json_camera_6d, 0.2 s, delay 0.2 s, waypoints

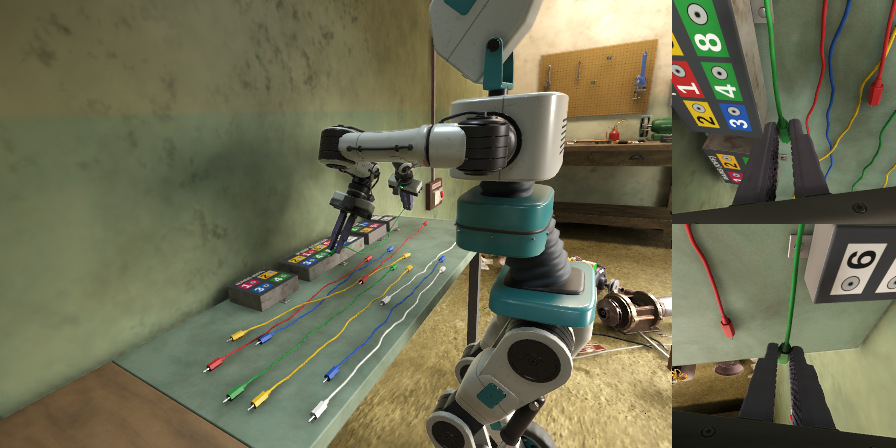R 309 -77 1554, 24 57 79, -80 -34 49, 13. L -4 73 1095, -38 92 -9, 85 31 -42, 13. Base. Camera 450, -7 -96 -27
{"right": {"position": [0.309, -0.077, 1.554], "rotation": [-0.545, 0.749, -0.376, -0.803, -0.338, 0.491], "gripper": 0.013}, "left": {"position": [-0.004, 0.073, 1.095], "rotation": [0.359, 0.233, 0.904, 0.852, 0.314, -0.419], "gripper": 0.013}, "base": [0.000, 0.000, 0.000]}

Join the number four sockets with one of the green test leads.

{"right": {"position": [0.249, -0.069, 1.431], "rotation": [-0.797, 0.475, -0.372, -0.603, -0.658, 0.451], "gripper": 0.000}, "left": {"position": [-0.016, 0.057, 1.043], "rotation": [0.190, -0.056, 0.980, 0.830, 0.543, -0.130], "gripper": 0.000}, "base": [0.000, 0.000, 0.000]}
